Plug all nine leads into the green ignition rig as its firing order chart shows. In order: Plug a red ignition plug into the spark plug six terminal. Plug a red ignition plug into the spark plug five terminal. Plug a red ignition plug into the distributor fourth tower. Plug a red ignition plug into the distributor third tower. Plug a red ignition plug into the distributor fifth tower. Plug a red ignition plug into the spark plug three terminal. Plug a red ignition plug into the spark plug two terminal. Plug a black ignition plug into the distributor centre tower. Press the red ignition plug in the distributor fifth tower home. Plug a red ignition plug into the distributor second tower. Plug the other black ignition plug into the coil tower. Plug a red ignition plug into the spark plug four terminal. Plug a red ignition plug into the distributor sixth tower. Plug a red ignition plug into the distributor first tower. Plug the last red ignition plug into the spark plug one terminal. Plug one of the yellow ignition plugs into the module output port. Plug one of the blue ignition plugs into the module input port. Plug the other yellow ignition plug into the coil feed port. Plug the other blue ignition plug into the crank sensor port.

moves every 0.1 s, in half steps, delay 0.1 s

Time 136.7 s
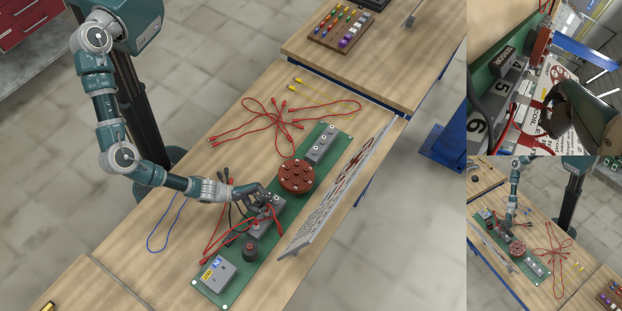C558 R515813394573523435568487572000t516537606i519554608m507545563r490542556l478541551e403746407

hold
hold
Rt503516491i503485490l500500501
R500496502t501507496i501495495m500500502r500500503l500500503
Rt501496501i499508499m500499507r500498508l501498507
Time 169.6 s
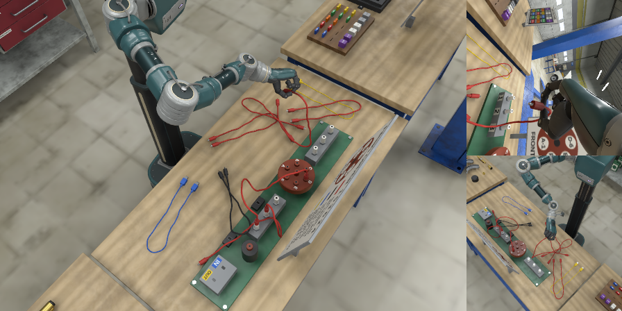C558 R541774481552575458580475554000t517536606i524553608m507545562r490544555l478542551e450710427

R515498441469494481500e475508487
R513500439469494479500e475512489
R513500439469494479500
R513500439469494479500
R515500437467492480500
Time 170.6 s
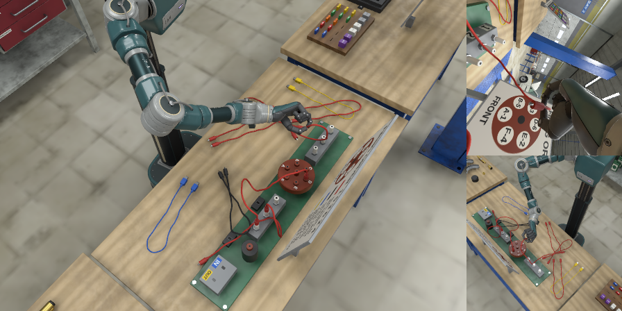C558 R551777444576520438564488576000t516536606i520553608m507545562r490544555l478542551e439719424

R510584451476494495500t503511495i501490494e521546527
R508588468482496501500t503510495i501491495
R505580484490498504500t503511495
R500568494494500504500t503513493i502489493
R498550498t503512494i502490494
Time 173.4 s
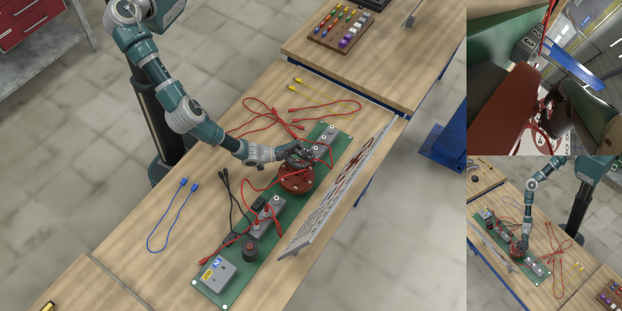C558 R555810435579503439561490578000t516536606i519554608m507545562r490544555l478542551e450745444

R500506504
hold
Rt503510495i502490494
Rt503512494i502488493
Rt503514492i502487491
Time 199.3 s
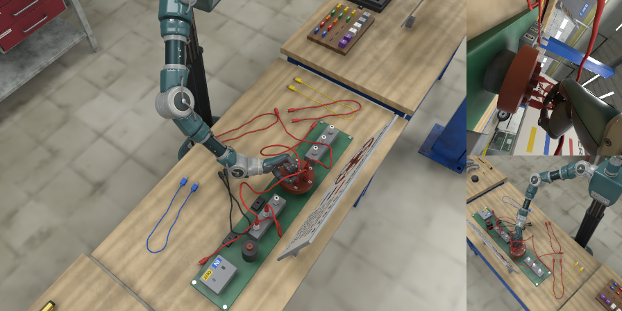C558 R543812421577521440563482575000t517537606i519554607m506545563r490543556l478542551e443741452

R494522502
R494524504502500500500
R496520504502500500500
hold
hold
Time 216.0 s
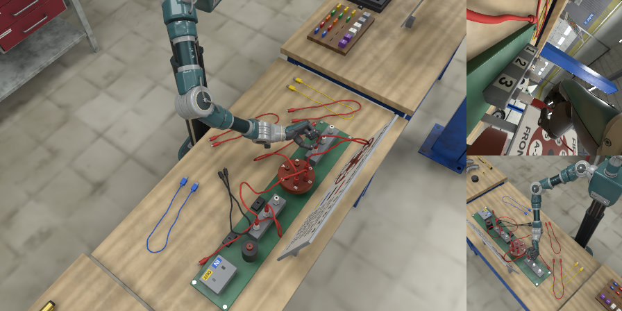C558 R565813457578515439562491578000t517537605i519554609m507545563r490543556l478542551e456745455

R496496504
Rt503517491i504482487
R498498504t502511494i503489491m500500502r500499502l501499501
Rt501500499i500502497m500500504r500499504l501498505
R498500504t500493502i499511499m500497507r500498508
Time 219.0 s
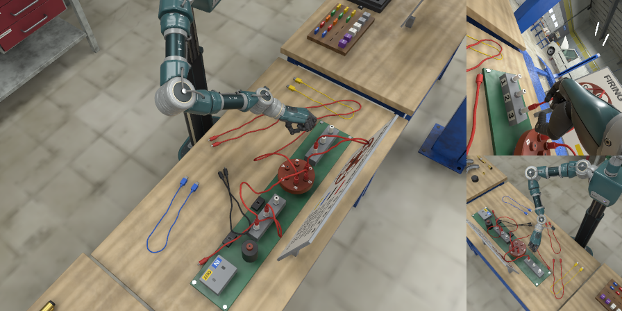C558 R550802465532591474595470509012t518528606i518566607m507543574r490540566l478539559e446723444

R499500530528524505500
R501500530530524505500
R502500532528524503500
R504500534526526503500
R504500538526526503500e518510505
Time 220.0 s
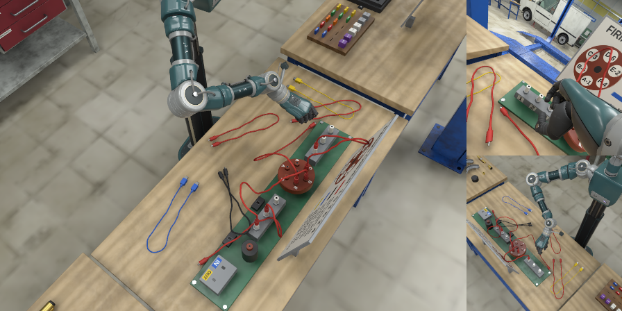C558 R552804484522597511584487447012t518528606i518566607m507543574r490540566l478539559e455733448

R512530541518532505500
R512540543518532507500
R514554545517530511500e546544534
R516564545515528513500e550544540
R516566537513524513500e542540542
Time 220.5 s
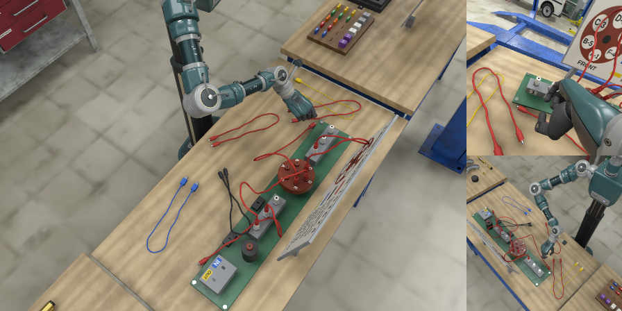C558 R555817496518596522566505425012t517528606i518566607m507543574r490540566l478539559e466745457

R511564529511516512500e532534539
R507554520506508508500e521524527
R505540512502504504500
R502524506502502502500
R500514504
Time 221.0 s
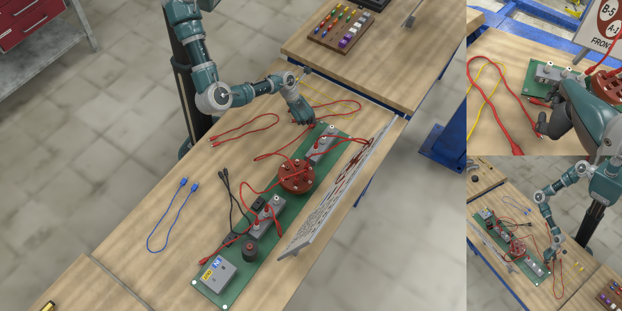C558 R557830501514595526558514420012t518528606i518566607m507543574r490540566l478539559e471751464

R500506502
hold
R500500502
hold
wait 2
R508522494500502500500
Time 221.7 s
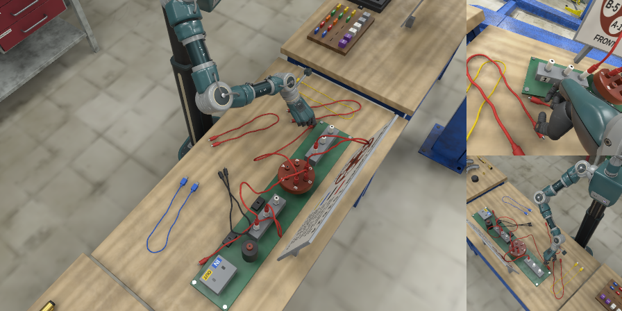C558 R558831501514595527558514420012t518528606i518566607m507543574r490540566l478539559e471752464

R517542487
R514544491498502500500
R504534498
R498524502
R498514502
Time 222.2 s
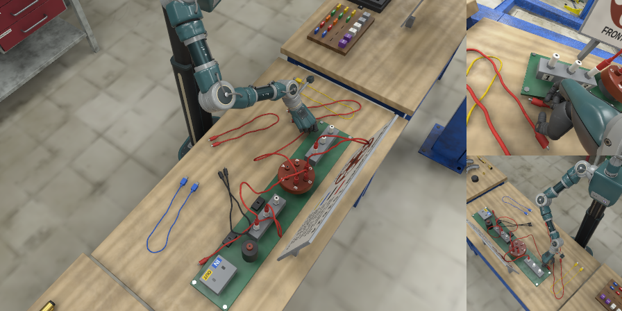C558 R560841499514596526557514419012t518528606i518566607m507543574r490540566l478539559e473755469

R496510504e504500502
R494508508i500500501
R492508510
R491508512502500502500i499499501
R489510515
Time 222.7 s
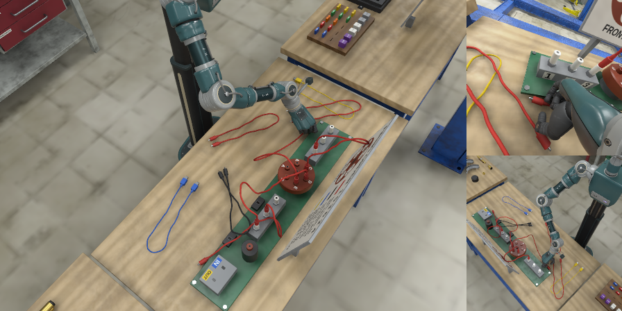C558 R560841499515596525557513419013t518528606i518567607m507543574r490540566l478539559e473755469

R489510515
Ri500498501
hold
hold
hold
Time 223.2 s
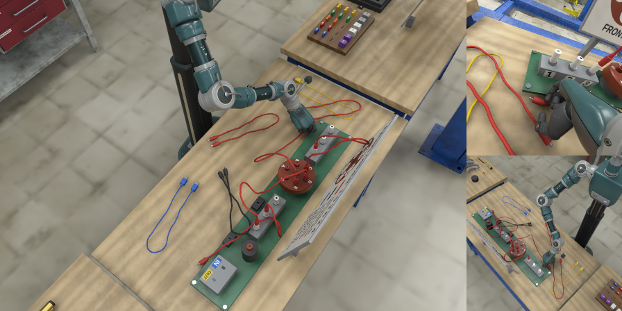C558 R559841500515596525557512419013t517528606i517567608m507543574r490540566l478539559e473756469

R494512502t500505500i501494500
R494514496i501495500
R494514498i501495500
Ri500495500
R492512504t500501500
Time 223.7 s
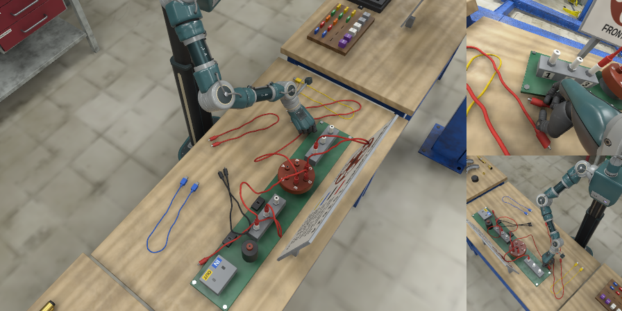C558 R560841499515596525557512419006t518532606i518562607m507543574r490540566l478539559e473755469

Rt500501500i500496501
Rt500503500i500496500
Rt500503500i500495500
Rt500503500
Rt500503500i500496501
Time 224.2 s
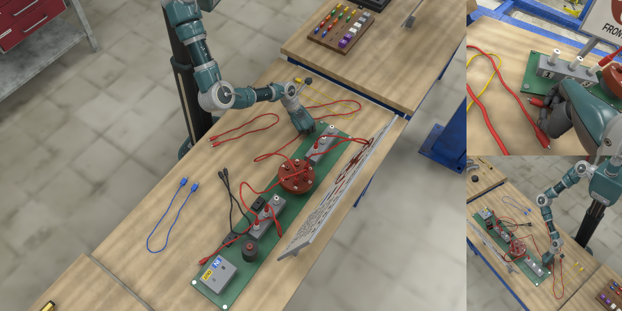C558 R559842499515596526557513419000t518536607i519554605m507543574r490540566l478539559e473756469

Ri500498503
Rt500502500i500498503
Rt500504500
Rt500505499
Rt500505499
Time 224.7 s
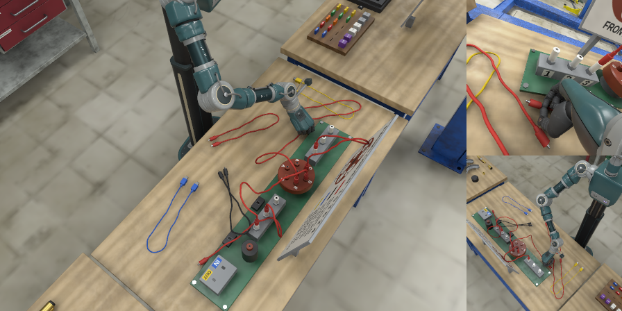C558 R559842499514595526557514419000t517538607i520550606m507543574r490540566l478539559e473756469

Rt501503498i500499501m500500499r500500499l501500500
Rm500500497r500500498l501500498
Rt500502498m500500498r500500498
Rt500500499i499503502
Rt500494499i498511502m500500501r500500501l500500501
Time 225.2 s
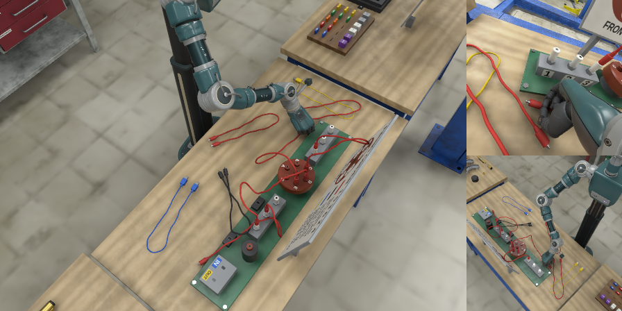C558 R559842499514595526557514419000t517538607i520550606m507543572r490540564l479539557e473755469

Rt500490500i498515502m500500502r500500502l500500502
Rt500490501i498515502
Rt500494501i498513503
Rt500498500i498512504
Rt500500499i498512504
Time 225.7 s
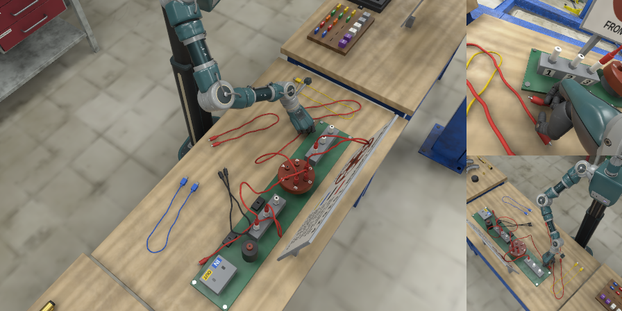C558 R559842500514595526557514419010t518528607i518561604m507543574r490540566l479539559e473756469

Ri498512505
Ri498513505
Ri498513506
Ri498513506
Ri498514506
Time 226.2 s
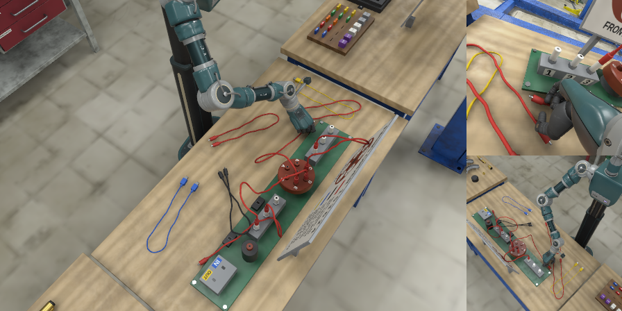C558 R558842500515595526557513419011t518528606i518564606m507543574r490540566l479539559e473756469

Ri497514506
Ri497514506
hold
hold
hold
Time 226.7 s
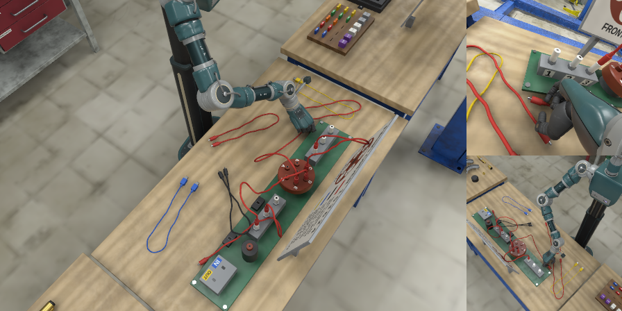C558 R559841500515595525557512419012t518528606i517567609m507543574r490540566l479539559e473756469

R502504494i498510503
R502496496500500504500
R510498498488494507500i499507502
R518500505476488511500i500503500
R522500509473486511500i500501500e549496524
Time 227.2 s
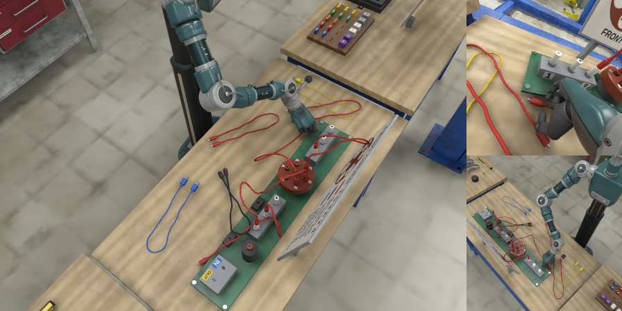C558 R560841499511598517560508420015t518528606i516572610m507543574r490540566l479539559e476756471

R523500511472486509500i500501500e545496524
R516506505480490507500i500501500
R508510502492496502500i500502500
R504510500
Ri499504502
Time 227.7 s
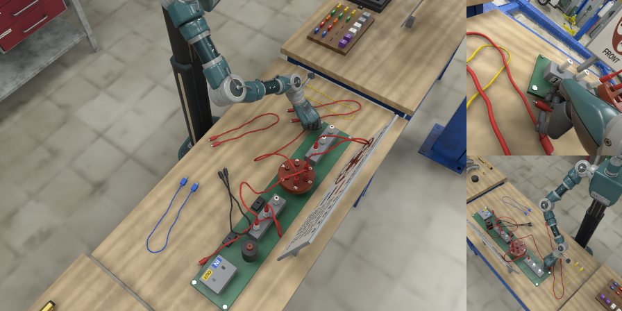C558 R563842500506600504565499424012t517528606i518566606m507543574r490540566l479539559e482756475

R502508502i499504503
Ri499504504
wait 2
Rt500505500i500498502
Ri500497501
Ri500496501
Rt500502500i500497501
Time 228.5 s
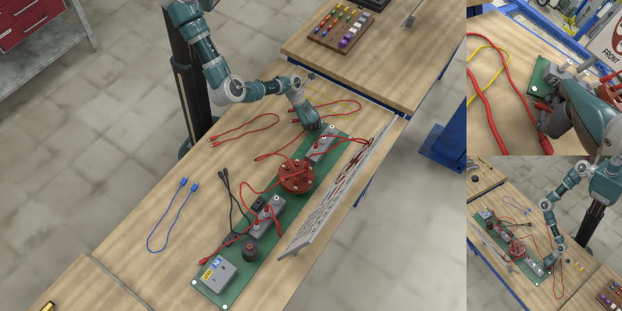C558 R563842500506600504565499424006t518532606i518562606m507543574r490540566l479539559e482756475

Ri500497502
Rt500502500i500497502
Rt500501498i500499500
Rt500502498m500500499r500501499l500500499
Rt500503498i500497499m500500498r500501498l500500498
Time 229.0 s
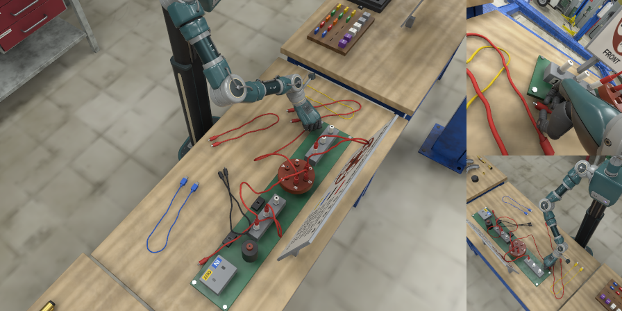C558 R564842500506600504565499424003t517533607i518559607m507543574r490540566l479539559e482756475

hold
Rm500500498r500500498
hold
hold
hold
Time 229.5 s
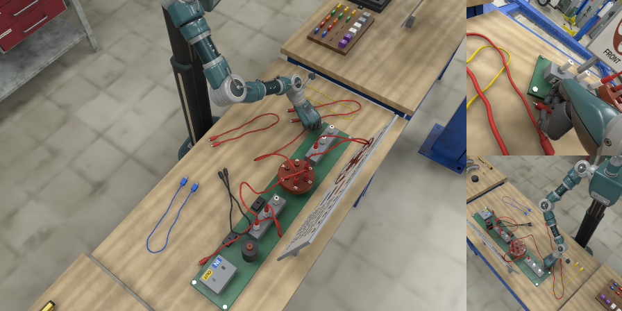C558 R564842500506600504565499424003t517533606i518559606m507544571r490541563l478539557e482756475

hold
R496494504
R494484506
R497484512t500503499i500498500
R497494522t500503499i500498500l501501499
R497500530t500503499i500497499m500500499r500500499
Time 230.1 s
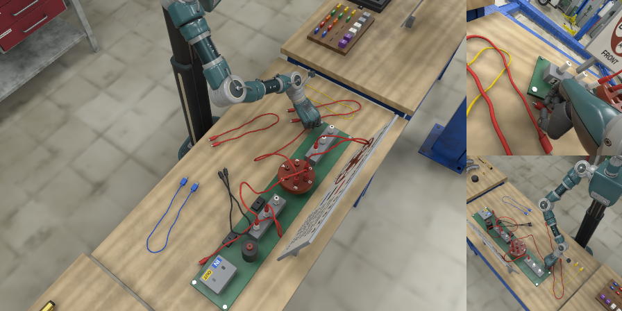C558 R563840502505600505565500424000t517537605i519556606m507543571r490541563l479539557e482756475

R497502530t500502502i500498502m499500503r500500503l500500503
R497502528t500502502i500497502l500499503
R497504526t500502502i500497502
R497506518t500503501i500496500
Rt500501499i500498499
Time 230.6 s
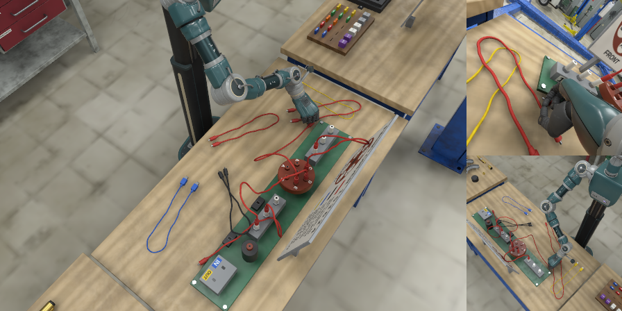C558 R562841509505600505565500424000t517540607i519553609m506543573r490541566l479539559e483758478

Rt501508495i502491494m500500499r500500498l500500499
Rt501506496i502494496m500500497r500500497l501500497
Rt500502499i500497499
R500498502i500498499m500500498r500500498
R500486504t500499500i499501499
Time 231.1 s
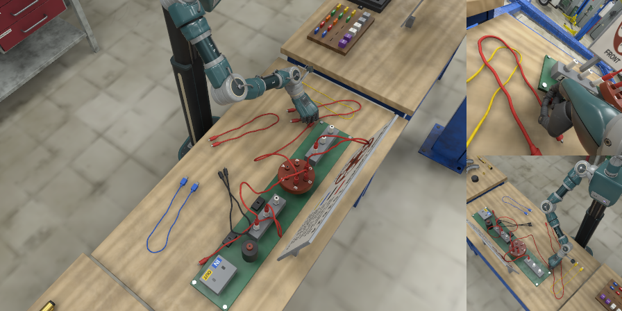C558 R562841508505600505565500424000t517540606i519552608m506543570r490540563l479539557e483758478

R498474502t500493501i499508500m500500502r500500502l500500501
R486472491502502498500t500489500i498513500l500500502
R473476479504504494500t500489502i498512501m500500502
R467480474506506494500i499507500m500500502r500500502l500500502
R469482475506506494500t500497500
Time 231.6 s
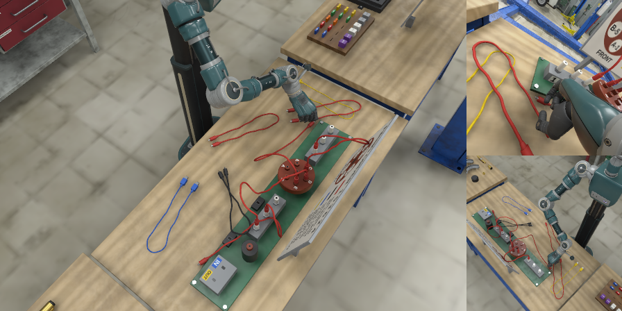C558 R558835505509599507563500422011t517529607i517565608m506543573r490540565l479539559e477756472

R479486485
R490494494
R498498500500500498500e502494494
hold
R498498502500500500500
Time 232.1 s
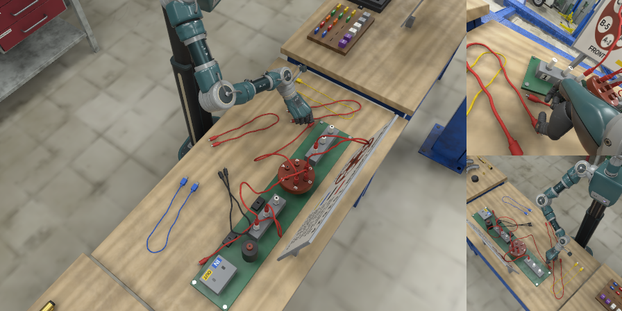C558 R555833502511599508562500421012t517528606i517566608m506543574r490540566l479539560e473755469

hold
hold
R500500502
hold
R504504498502488496500
R508510492502474492500
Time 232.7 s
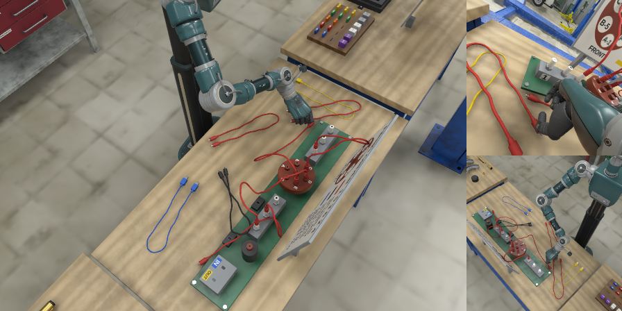C558 R555834502512599510564500423012t517528606i517566608m506543574r490540566l479539560e473754468

R509512488501466488500
R510512490503464488500
R510510492504464490500
R510510490503466488500
R510512492505466488500e493484484
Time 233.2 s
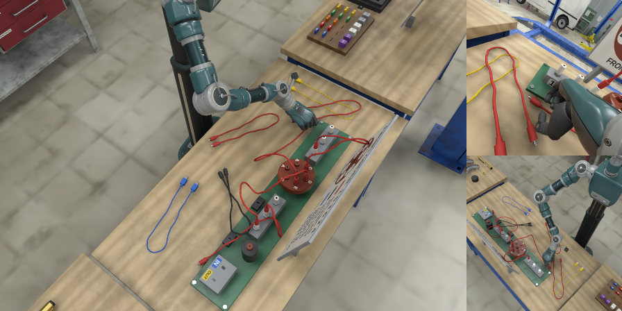C558 R559837499518597517585493448012t517528606i517566608m506543574r490540566l479539560e468751463

R508514490504468490500
R506516494502478492500
R500524500
R498524504
R500518504
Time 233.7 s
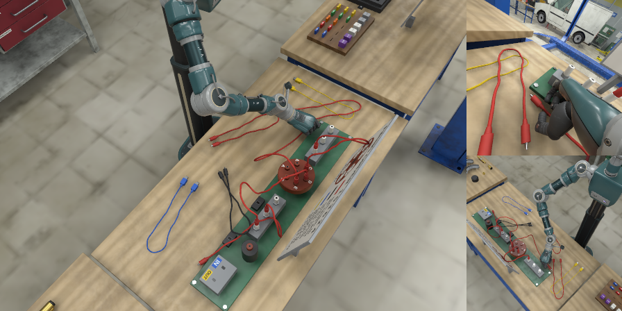C558 R560842497520596522592489462012t517528606i517566608m506543574r490540566l479539560e468750462

R500512502
hold
hold
R500508502t500505500i500497501
hold
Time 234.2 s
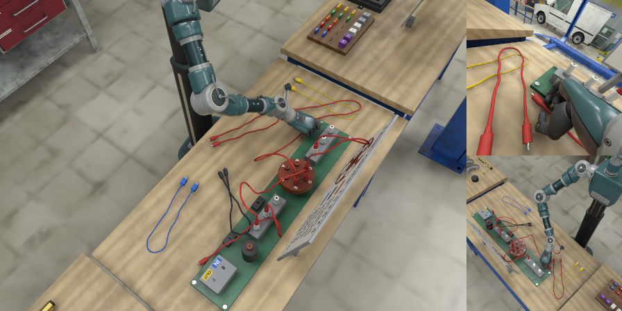C558 R561843497521595521592488462010t517529607i518564606m506543574r490540566l479539560e468752464

R498508504i500497502
Rt500502500i500497502
Rt500502500i500497502
Rt500502500i500496501
Rt500503500i500496501
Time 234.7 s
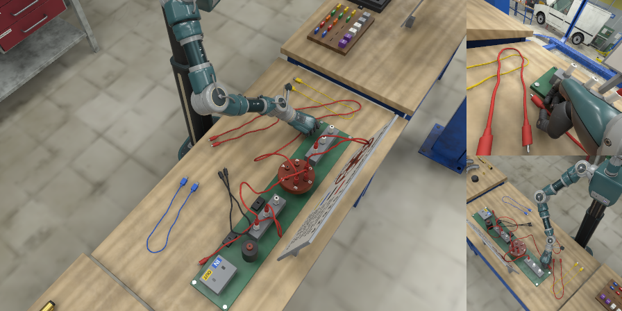C558 R561843497521595521592488462003t517534607i518560607m506543574r490540566l479539560e468752464

Ri500496501
Rt500503500i500496501
Ri501495500
Rt500503499i500499499
Rt501501498i501496498
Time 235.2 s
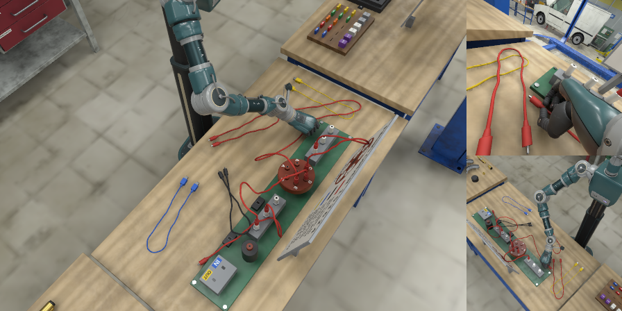C558 R561843497522595521592488462000t517537607i519557609m506543574r490540566l479539560e468752464

Rt501508494i502489494m500501498r500500498l500501498
Rt502514490i503483490m500500497r500500497l501500497
Rt502516490i504482489m500500497l501500497
Rt502514492m500500497r500500497l501500497
Rt501510495i502489494m500500497r500500497
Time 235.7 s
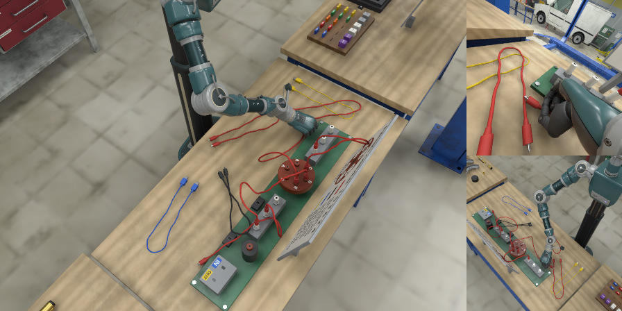C558 R561844498521595522592489462000t518542603i519552605m506543570r491540563l479539556e468752464

Rt501507497i502492496m500500497l500500498
R498506502500500502500t501505498i501494497m500500497r499500497l500501498
R492504500t500502500i500497499m500501498r499501498
R486502497502502504500t500500501i500498500m500500501r499501500l500501500
R480502493506504504500m500500502r500501502l500500502
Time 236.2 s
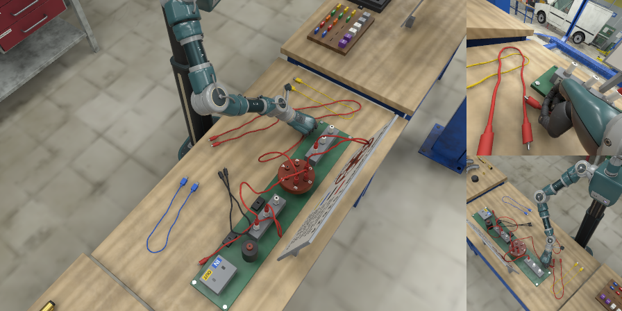C558 R559844497520595522592490462000t518541604i519552607m506544567r490541559l479540554e467752464

R476502491506506504500t500501500m500500503
R472502491506506506500t500502499i501496498
R471502489506506506500t500503499m500500501
R473502489506504504500i501495497
R474502491508504504500t500504499i501494497m500500499
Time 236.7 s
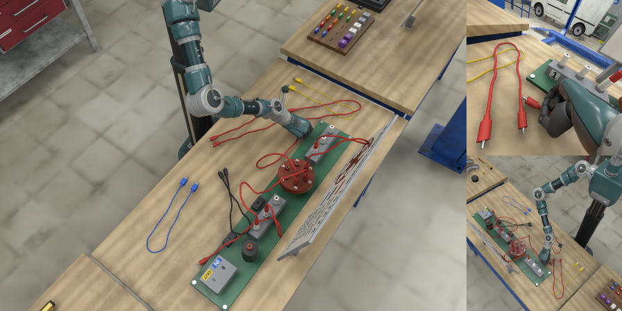C558 R553844495517595528590496457000t518541604i519552607m506544569r490541561l479540555e463750461

R476502491506504504500t500505498
R482502495504504504500i501493497r500500499l500500499
R488502499t500506497i501493496m500500499
Rt500507496i501492495
Rt501508496i502492495r500500499
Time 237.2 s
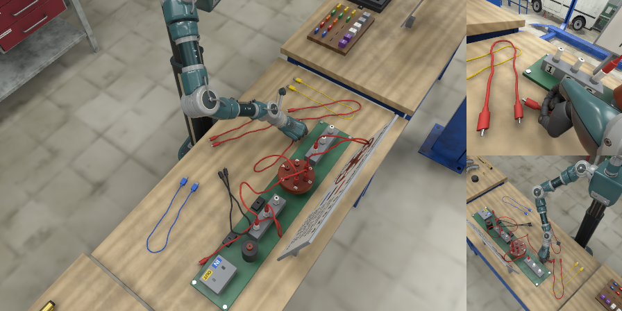C558 R550844493516594531589499455000t518541605i520551607m506544568r490541560l478540555e460749459

Ri501491495m500500499
R500500502t500505498i499494497
hold
R498500502t501506497i501493496
Rt501507497m500500501
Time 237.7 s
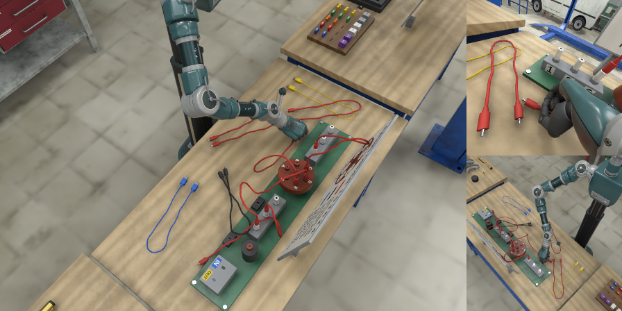C558 R550843493516594531589499455000t518541605i519551607m506544567r490541560l478540554e461749459

Rt501508496i501492495
Ri501492495m500501500
Rt501508496m500500499
Rt501505498i499495497
Rm500500501
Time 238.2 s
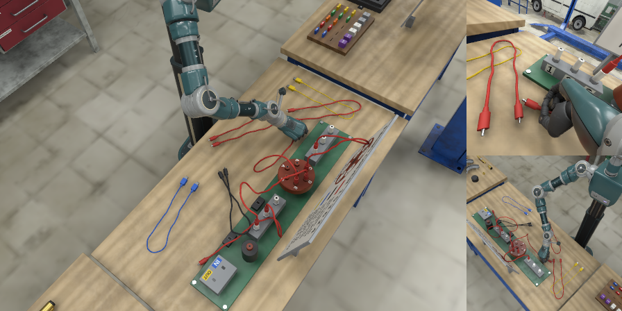C558 R550843493516594531589500455000t517541605i519551607m507544567r490541560l478540554e461749459

Rt501502499i501498498m500500502r500500501l501500501
Rt500495502i499506500m500500504r500500502l501499502
Rt500489501i498513500m500500506r500499505l501498503
Rt500488502i498513501r500499505l500498503
Rt499486503r500499503l500500502
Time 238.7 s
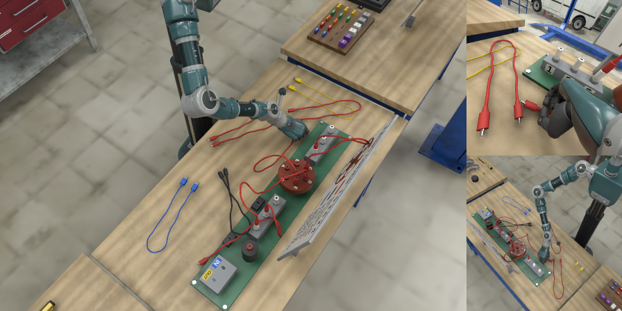C558 R550843493516594531589500455004t518534605i518562608m507544573r490540564l479538558e461749459

Rt499489502r500500502
Rl500501501
Rt499494501l500500501
hold
Rt499497501
